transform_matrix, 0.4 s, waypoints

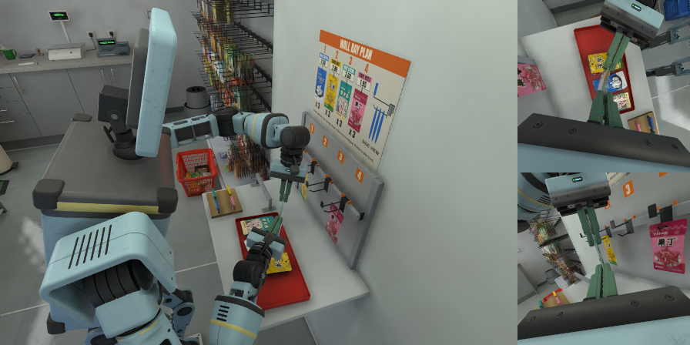R 451 -39 1013, 67 74 4, 74 -66 -9, 2. L 488 12 1061, -20 -20 -96, -86 50 8, 5. Base. Camera 207 -622 1674, 24 77 -59, 96 -29 0
right matrix: 0.036 0.742 0.670 0.451 -0.092 -0.665 0.741 -0.039 0.995 -0.088 0.044 1.013; gripper: 0.002
left matrix: -0.470 -0.860 -0.200 0.488 -0.841 0.505 -0.196 0.012 0.270 0.075 -0.960 1.061; gripper: 0.005
base: 0.000 0.000 0.000

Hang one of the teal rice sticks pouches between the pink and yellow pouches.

right gripper: 0.000
left matrix: -0.465 -0.862 -0.199 0.488 -0.843 0.500 -0.196 0.011 0.269 0.077 -0.960 1.061; gripper: 0.000
